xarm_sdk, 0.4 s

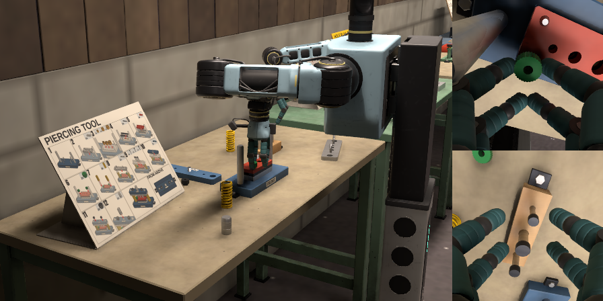R 423 -399 119, 0 1 -100, -99 -13 0, 38, tips 19 -27 131, 19 27 131, -19 27 131, -19 -27 131. L 333 -15 85, 0 0 -100, 19 -98 0, 20, tips 19 18 131, 19 -18 131, -19 -7 128, -19 7 128. Base. Camera -237 1608 665, 37 -88 -30, -92 -38 -1
right.set_servo_cartesian([422.9, -399.3, 119.5, -179.9, 0.3, -82.5])
right.set_gripper_position(290)
right.move_thumb(18.6, -27.3, 130.9)
right.move_index(18.6, 27.0, 130.9)
right.move_middle(-18.6, 27.0, 131.0)
right.move_ring(-18.6, -27.0, 130.8)
left.set_servo_cartesian([333.0, -14.7, 84.9, -179.9, 0.3, 10.9])
left.set_gripper_position(149)
left.move_thumb(18.5, 18.1, 130.9)
left.move_index(18.6, -17.6, 131.1)
left.move_middle(-18.6, -6.9, 127.8)
left.move_ring(-18.6, 7.0, 127.8)
base.move(0.0, 0.0, 0.0)

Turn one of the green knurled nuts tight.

right.set_servo_cartesian([423.1, -399.3, 119.2, -180.0, 0.2, -82.5])
right.set_gripper_position(294)
right.move_thumb(18.6, -27.5, 130.9)
right.move_index(18.6, 27.3, 131.0)
right.move_middle(-18.6, 27.3, 131.1)
right.move_ring(-18.6, -27.3, 130.9)
left.set_servo_cartesian([336.0, -19.8, 84.7, -179.8, 0.0, 29.3])
left.set_gripper_position(208)
left.move_thumb(18.5, 21.7, 130.8)
left.move_index(18.6, -21.1, 131.2)
left.move_middle(-18.6, -10.1, 127.9)
left.move_ring(-18.6, 10.2, 127.9)
base.move(0.1, 0.1, 0.0)
